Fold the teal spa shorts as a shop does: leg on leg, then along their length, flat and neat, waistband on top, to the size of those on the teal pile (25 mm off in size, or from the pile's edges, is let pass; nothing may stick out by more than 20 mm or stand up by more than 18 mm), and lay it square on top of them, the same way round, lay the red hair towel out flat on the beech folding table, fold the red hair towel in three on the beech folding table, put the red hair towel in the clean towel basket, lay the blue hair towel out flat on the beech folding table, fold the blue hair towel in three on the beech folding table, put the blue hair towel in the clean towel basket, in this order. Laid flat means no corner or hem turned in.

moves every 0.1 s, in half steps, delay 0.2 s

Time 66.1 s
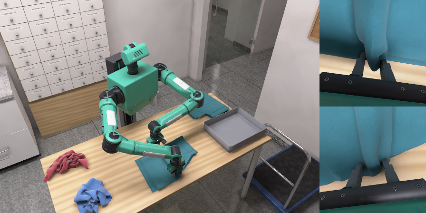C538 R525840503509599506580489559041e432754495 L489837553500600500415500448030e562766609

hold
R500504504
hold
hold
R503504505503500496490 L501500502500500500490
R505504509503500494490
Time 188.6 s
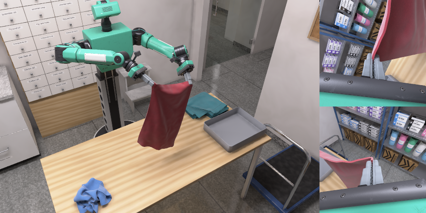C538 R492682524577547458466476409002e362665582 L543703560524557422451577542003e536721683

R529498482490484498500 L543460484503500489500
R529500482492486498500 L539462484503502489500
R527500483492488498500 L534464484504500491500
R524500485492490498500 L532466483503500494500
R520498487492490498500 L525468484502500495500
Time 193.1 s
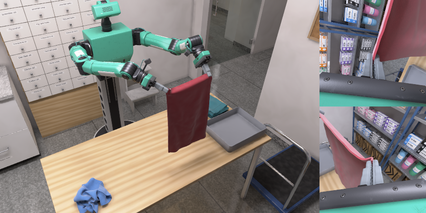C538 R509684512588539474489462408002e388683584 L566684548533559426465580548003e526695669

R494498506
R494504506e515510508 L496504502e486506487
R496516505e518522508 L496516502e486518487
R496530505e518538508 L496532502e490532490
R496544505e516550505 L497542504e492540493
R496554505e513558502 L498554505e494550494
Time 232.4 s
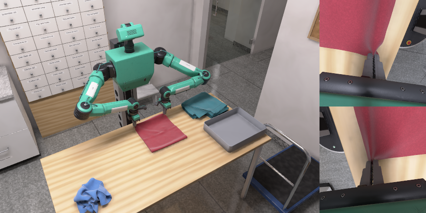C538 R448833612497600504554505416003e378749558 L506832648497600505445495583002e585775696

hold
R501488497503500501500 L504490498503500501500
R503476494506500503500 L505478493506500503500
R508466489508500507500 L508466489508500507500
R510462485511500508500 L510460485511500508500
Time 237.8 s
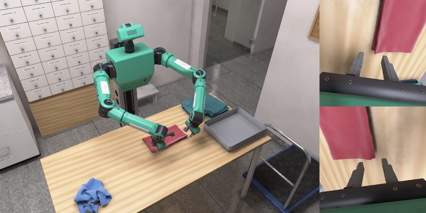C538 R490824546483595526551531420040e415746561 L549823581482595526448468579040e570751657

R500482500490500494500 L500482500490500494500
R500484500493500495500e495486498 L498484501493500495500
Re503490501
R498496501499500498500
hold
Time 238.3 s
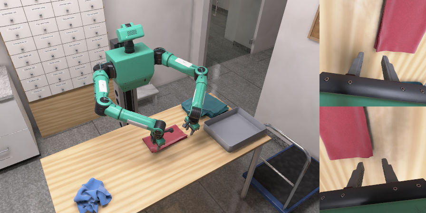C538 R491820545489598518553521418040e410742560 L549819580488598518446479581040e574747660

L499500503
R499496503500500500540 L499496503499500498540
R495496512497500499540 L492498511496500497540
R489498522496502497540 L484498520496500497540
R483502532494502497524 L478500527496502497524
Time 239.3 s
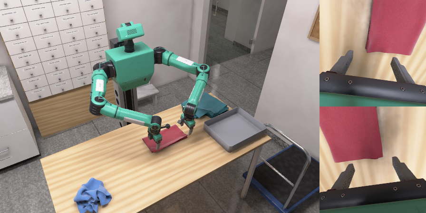C538 R486822554493599511553514416085e403739558 L543821587492599511447486583085e578745667

R485524531490500494500 L477526528490502494500
R489530522490502494500 L482528521492502493500
R492536515 L488534516494502497500
R493538513496500497500 L490538510496502497500
R496538509 L493540508496500497500
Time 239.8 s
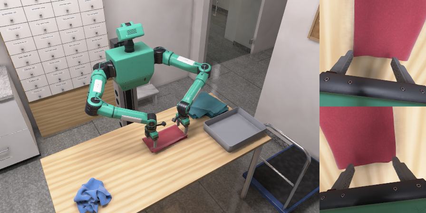C538 R482828562498600503552503415085e396740558 L537827594498600503447496585085e582747672

R497536506496500497500 L492536506
R497532504e510514502 L497532506
R499524503 L497526504499500498500
R499512503
R496508502
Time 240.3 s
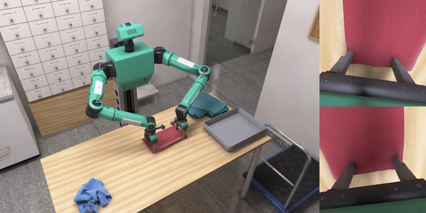C538 R482838564500600500552500415085e397745558 L535837596500600501448499585085e581752672

R496508500 L500504500
hold
hold
R491502509 L494502510
R485504519 L488502520
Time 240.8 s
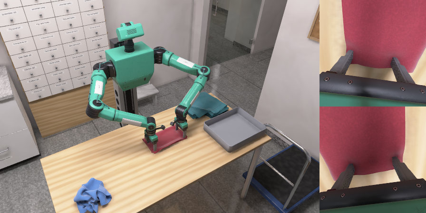C538 R482839564500600500552500415085e397745558 L535838596500600500448500585085e581753672

R479502529 L481502533
R473502539 L477502542e506500511
R471502543 L474502545e506500511
R473502542 L475502543e506502511
R478502535 L480504535e505504509
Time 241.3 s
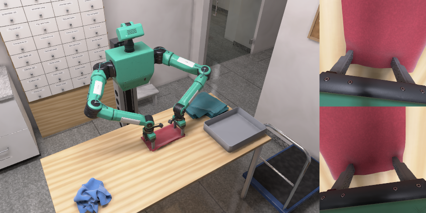C538 R478839570500600500552500415085e395745558 L531838602500600500448500585085e582752674

R483502527 L486502528e504502507
R490502515 L492502518e502502504
Le500502500
hold
R496502502
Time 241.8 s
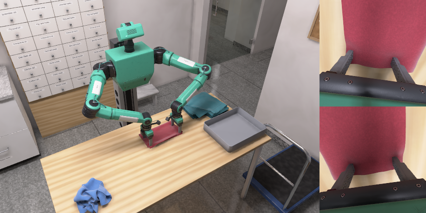C538 R474839576500600500552500415085e392745558 L527838609500600500448500585085e584752677

B499500500
B492500500
B479500500
B464500500
L495500512500500500500 B451500500
B443500500
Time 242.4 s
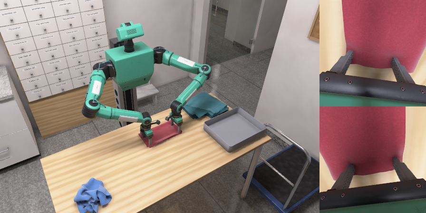C538 R473839579500600500552500415085e389745561 L526838611500600500448500585085e582752680

B440499501
R498504501 L501504502 B442499501
B448500500
B457500500
B470500500
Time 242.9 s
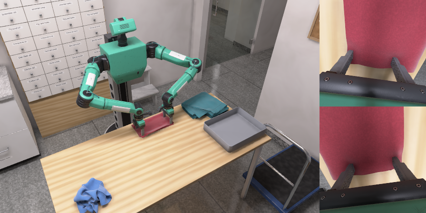C538 R457839605500600500553500415085e375745585 L510838637500600500448501585085e566752705

B485500500
hold
hold
hold
hold
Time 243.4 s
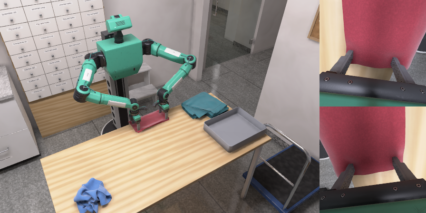C538 R450839616500600500553500415085e368745597 L503838648500600500448500585085e559752716

hold
hold
R497474504494500497505 L497474504494500497505
R494452510489500492500 L493452508489500492500
R490446519483500489500 L487446518482500487500
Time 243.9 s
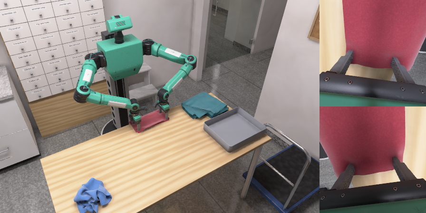C538 R450839616500600500552500415085e368745597 L503838648500600500448500585085e559752716

R483456527475500486500 L480456527476500485500
R477468537471500484500 L475468534471500484500
R474480544473500483500 L472480540473500483500
R474490544473500483500 L471490543472500481500
R474498541471500484500 L472496540472500481500
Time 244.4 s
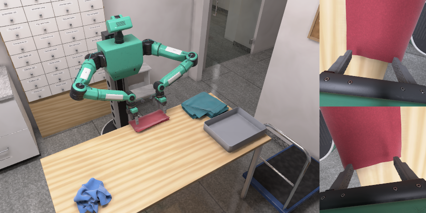C538 R447828621511598482551479417090e362739596 L500827653511598482449521583090e562747720

R476506540470500482500e513528500 L473506539473500483500
R479512536473500483500 L478512535473500483500e488536486
R486514528478500485500 L483516527476500485500e487532484
R490514519484500491500 L488512520483500489500
R492508511491500496500 L492508511
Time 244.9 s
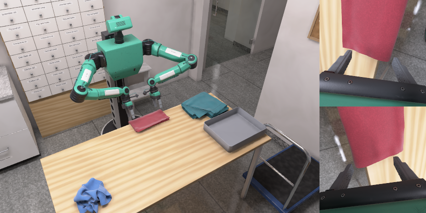C538 R440828631526587458546450426090e363745597 L493827663526587458455549574090e561753720

L497502504497500499500
hold
hold
R504508495500500500510 L503508496500500500510
R508516489 L506516490
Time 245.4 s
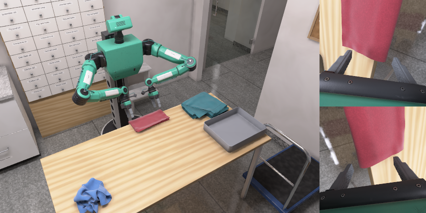C538 R439830634530582451543443430090e365750597 L491829666530582451457557570090e560757718

R512526480 L511526483
R515532476 L516532475
R515536474 L517536473
R515536474 L516536475
R514528479499500498500 L512530480
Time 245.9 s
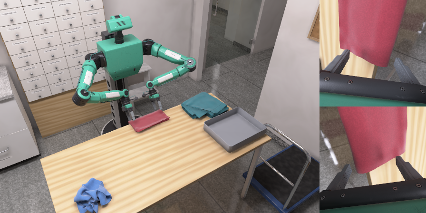C538 R441836630530582451543443430100e365752597 L494835662530582451457557570100e559758719

R509520486e507504501 L509520486
R503510494e504500500 L505510493
L500500500
R500490500 L500490500
R502482499 L502482499
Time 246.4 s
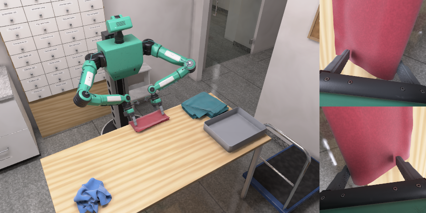C538 R444843624530582451543442430100e366754598 L497842657530582451457557570100e559761719

R503472496 L503472496
R503464494 L503464494e504470495
R503460494 L503460494
R503462496 L503462494
R503470496 L502470495
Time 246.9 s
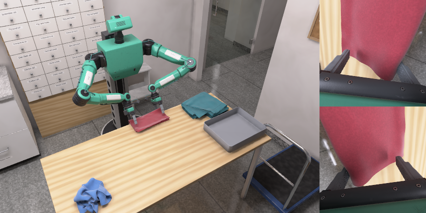C538 R445837623530582451543442430100e365751597 L497836656530582451457557570100e560757719

R503478496 L501478497
R501486497 L500488500
hold
hold
hold
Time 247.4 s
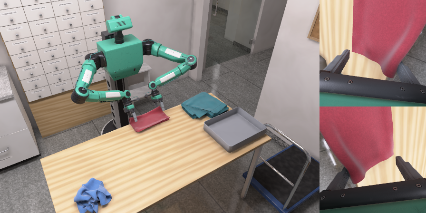C538 R446831622530582451543442430100e363747597 L498830654530582451457557570100e561753719

R493508513500500500495e507504501 L492506511500500500495
R487516523 L487514523
R485518526 L485518526500500500495
R485516524500500500495 L485518524
R487516523 L486516521500500500495
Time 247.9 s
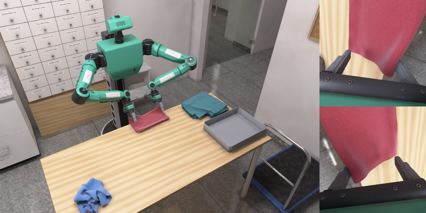C538 R444833625530582451543443430095e364748597 L497832657530582451457557570090e560754719

R488514520500500500495 L488514520
R491512516 L489510517500500500495
R491508514500500500495 L491508514
L495504507499500498495
R497500504500500500495
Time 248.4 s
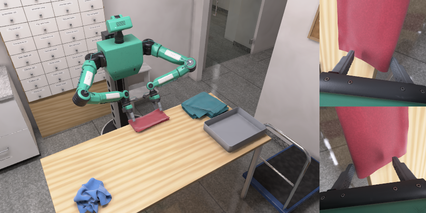C538 R441837630530582451543443430080e365753597 L494836662530582451457557570080e559759719

L499498503500500500495
R498498501500500500495
L501498502500500500495
R501498502500500500495
L498500501500500500495
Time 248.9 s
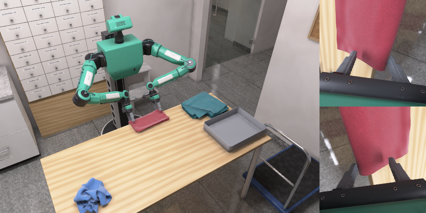C538 R441837630530582451543443430070e365753597 L493836662530582451457557570065e559760719

R498500501500500500495
L498498501500500500495
R498498501500500500495
L499498503500500500495
R501498502500500500495
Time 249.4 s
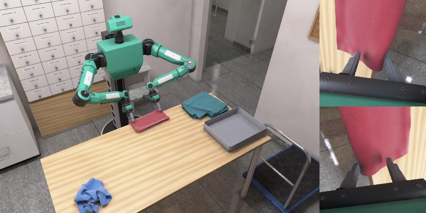C538 R441837630530582451543443430055e365753597 L493836662530582451457557570055e559760719

L501500502500500500495
R499498503499500498495 L500498500
L498498501500500500495
R498498501498500501495
L498498501500500500495
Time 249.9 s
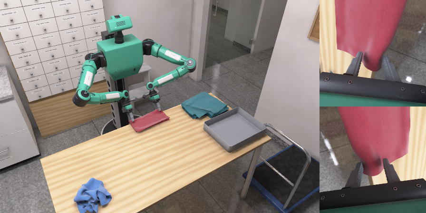C538 R441837630530582451543443430045e365754597 L493836662530582451457557570040e559760719

R498500501500500500495
R498500501 L501498502500500500495
R499498503500500500495
L498500501499500498495
R501498502500500500495 L498500501
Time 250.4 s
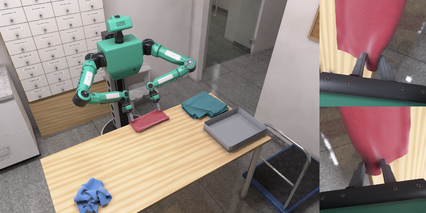C538 R441837630530582451543443430030e365754597 L493836662530582451457557570030e559760719

L499498503500500500495
R498498501500500500495
L498498501500500500495
R498498501500500500495
L498500501500500500495
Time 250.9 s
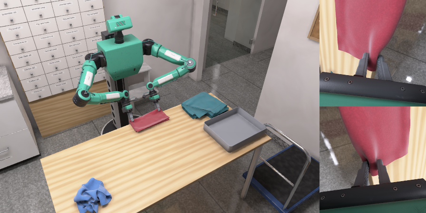C538 R441837630530582451543443430020e365754597 L493836662530582451457557570016e559760719

R498500501500500500495
L501498502500500500496
R499498503500500500496
hold
hold
